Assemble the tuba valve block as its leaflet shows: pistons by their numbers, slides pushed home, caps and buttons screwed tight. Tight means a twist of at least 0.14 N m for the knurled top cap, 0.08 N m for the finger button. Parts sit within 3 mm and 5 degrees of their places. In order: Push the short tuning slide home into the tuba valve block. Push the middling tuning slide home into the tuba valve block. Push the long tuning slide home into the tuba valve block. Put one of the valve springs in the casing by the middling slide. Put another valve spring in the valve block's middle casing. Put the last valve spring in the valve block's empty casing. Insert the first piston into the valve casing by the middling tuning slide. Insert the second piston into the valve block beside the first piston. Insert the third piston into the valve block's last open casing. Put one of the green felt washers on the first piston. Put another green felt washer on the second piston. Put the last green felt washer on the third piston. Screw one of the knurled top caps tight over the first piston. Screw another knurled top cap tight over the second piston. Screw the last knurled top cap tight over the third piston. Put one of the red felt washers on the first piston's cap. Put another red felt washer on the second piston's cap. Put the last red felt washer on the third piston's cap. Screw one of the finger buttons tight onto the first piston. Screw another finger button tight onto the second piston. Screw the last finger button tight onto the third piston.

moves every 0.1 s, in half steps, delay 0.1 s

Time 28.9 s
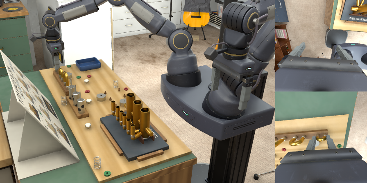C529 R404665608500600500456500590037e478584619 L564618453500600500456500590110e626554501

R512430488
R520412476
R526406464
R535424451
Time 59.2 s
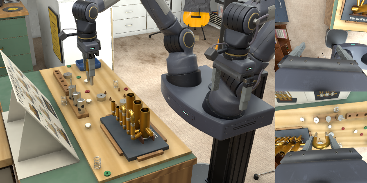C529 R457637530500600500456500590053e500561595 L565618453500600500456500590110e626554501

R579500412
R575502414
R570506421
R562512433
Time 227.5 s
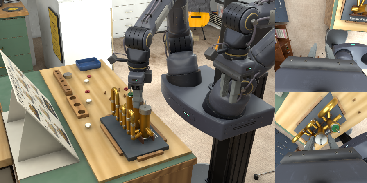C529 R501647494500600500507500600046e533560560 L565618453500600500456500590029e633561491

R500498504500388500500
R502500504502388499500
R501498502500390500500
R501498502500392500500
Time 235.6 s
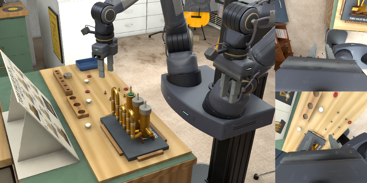C529 R469640537500600499540500592052e525552583 L565618453500600500456500590029e633560491

R436536588501466502500
R438534587501466502500
R440534586500466500500
R437534585500468500500
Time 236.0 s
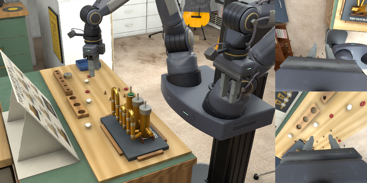C529 R455647555500600500516500599052e517553589 L564618453500600500456500590029e633561491

R437534585500468500500
R438534587501466502500
R438534587501466502500
R439534584501466502500
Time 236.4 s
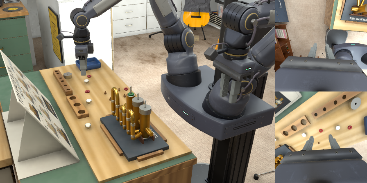C529 R442655572500600500492500600052e507557595 L564618453500600500456500590029e633561491

R437534585500466500500
R437534585500466500500
R438536587500466500500
R441536583501468502500
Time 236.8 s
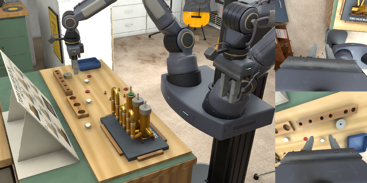C529 R429662590501600500468500595052e496563600 L564618453500600500456500590029e633561491

R447536576501470502500
R457532561501476502500
R473526538499486503500
R486518522498492501500
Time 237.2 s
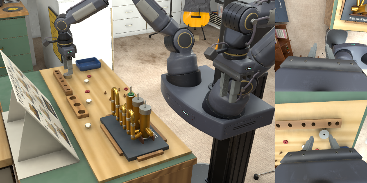C529 R418670604500600500450500587052e487571606 L564618453500600500456500590029e633561491

hold
hold
R502498499
hold
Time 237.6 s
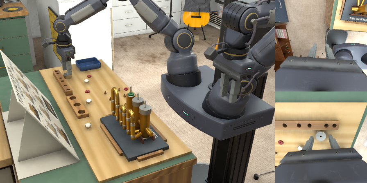C529 R417672606500600500448501585052e485574607 L564618453500600500456500590029e633561491

hold
hold
R504498498
R503498497
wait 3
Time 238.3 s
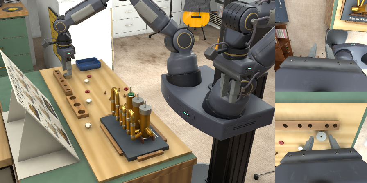C529 R417671605500600500448500586052e485573607 L564618453500600500456500590029e633561491

R501514502
R502528504501500502500
R502530504
R503520501
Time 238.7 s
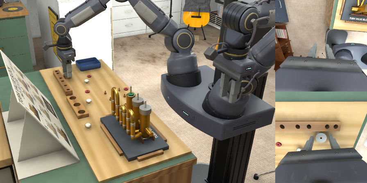C529 R417675606500600500448500586052e484575607 L564618453500600500456500590029e633561491

R502510499 L503500501
R502502499500500500500
hold
R501498502500500500478
hold
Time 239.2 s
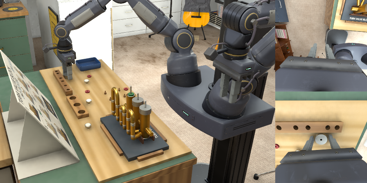C529 R417678606500600500448500586052e483576607 L564618453500600500456500590029e633561491

hold
hold
hold
hold
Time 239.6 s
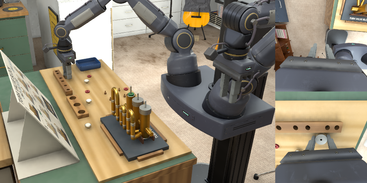C529 R417678606500600500448500586039e483576607 L564618453500600500456500590029e633561491

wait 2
R502480499
R504460498500498500500
R510442489500490500500
R521440478500478500500
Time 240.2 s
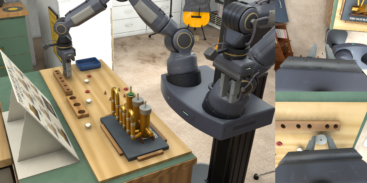C529 R417672605500600500447500585039e484574607 L564618453500600500456500590029e633561491

R537446455500460500500e540462491
R553458437500442500500
R562464424502430499500
R565464420500426500500
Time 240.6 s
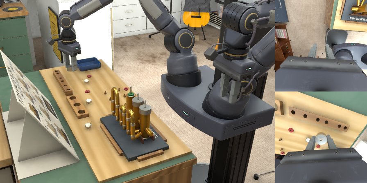C529 R426662595499600500422499563039e492566606 L564618453500600500456500590029e633561491

R565468420499426498500
R566468418499424498500
R566468418500424500500
R566466418500424500500
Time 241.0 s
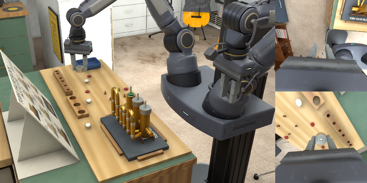C529 R439655577500600500401500513039e501560606 L564618453500600500456500590029e633561491

R566466418500424500500
R567468420499424498500
R567468420499424498500
R566468418500424500500
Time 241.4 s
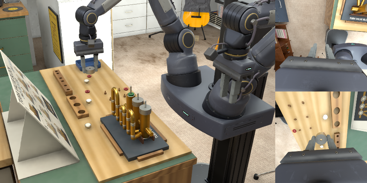C529 R453649560500600500409500458039e506556606 L564618453500600500456500590029e633561491

R568466417500424500500
R567466420500424500500
R565468420500426500500
R566468418499424498500
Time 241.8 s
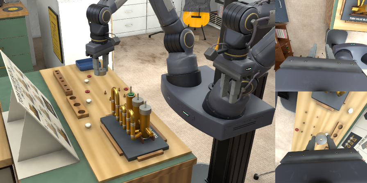C529 R466642543499600500445500416039e508555603 L565618453500600500456500590029e633561491

R566468418499424498500
R565468420500426500500
R567466420500426500500
R567468420500426500500
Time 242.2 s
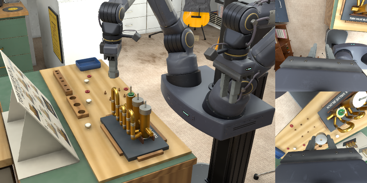C529 R480635525500600501498501400039e508556597 L565618453500600500456500590029e633561491

R561476427497430499500e500508452
R555486436497438499500
R540506453500454500500
R526526469500470500500
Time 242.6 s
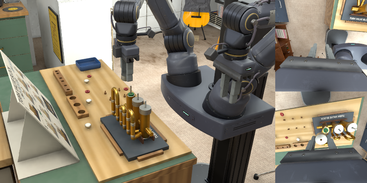C529 R492631510500600500545500410039e508558587 L565618453500600500456500590029e633561491

R513534485498484501500
R507532497
R503518501
R501506502499500498500
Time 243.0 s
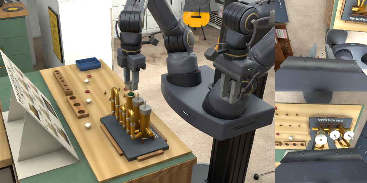C529 R495638506499600500554500416039e506560582 L565618453500600500456500590029e633561491

hold
R500498504500500500500
hold
R502500504
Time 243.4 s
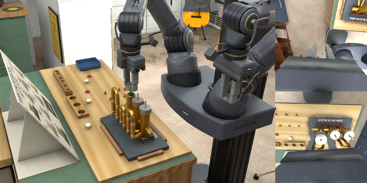C529 R495639506500600500554500416039e506560582 L565618453500600500456500590029e633561491

R502502504
R502504504
hold
R502502504
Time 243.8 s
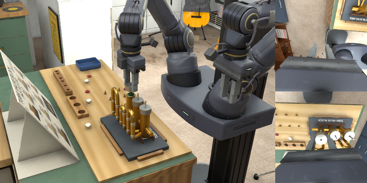C529 R495639507500600500554500416039e506560582 L565618453500600500456500590029e633561491

R502504504
R502504504
R502504504
R501506502
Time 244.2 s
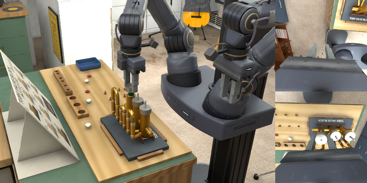C529 R495640507500600500554500416039e506561582 L565618452500600500456500590029e633561491

R501508502
R501508502
R502508504
R502508504
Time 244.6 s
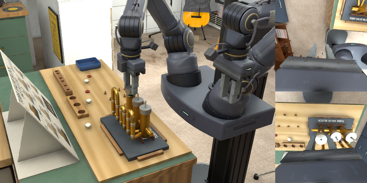C529 R495642506500600500554500416039e505561581 L565618453500600500456500590029e633561491

R502508504
R501508502
R501508502
R502508504
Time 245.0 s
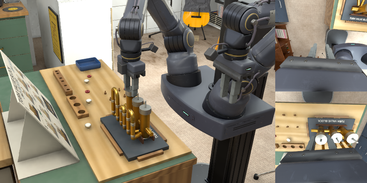C529 R495644506500600500554500416039e505561581 L565618453500600500456500590029e633561491

R500508504
R500506504
R500508504
hold
R501498502
hold
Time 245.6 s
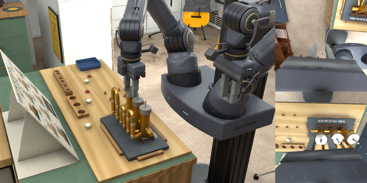C529 R495645507500600500554500416039e505562580 L565618453500600500456500590029e633560491

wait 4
R500500504
hold
R500502504
R502504504
hold
R502502504
hold
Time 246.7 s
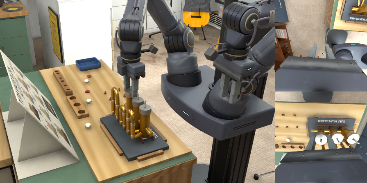C529 R495645507500600500554500416039e505562580 L565618453500600500456500590029e633561491

R499502503
R500502504
R502502505
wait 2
R501500502
R503500501
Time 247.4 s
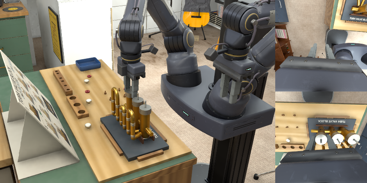C529 R495646507500600500554500416039e505562581 L565618452500600500456500590029e633561491

R501502502
R501502502
R501504502
hold
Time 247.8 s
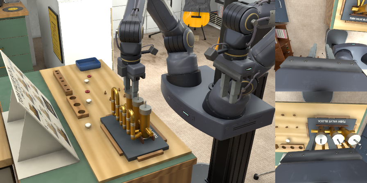C529 R495646507500600500554500416039e504562580 L565618453500600500456500590029e633561491

R501504502
R501506502
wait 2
R502504504
hold
R501502502
hold
R500502504
hold
R502502504
R503504503
hold
R503502503
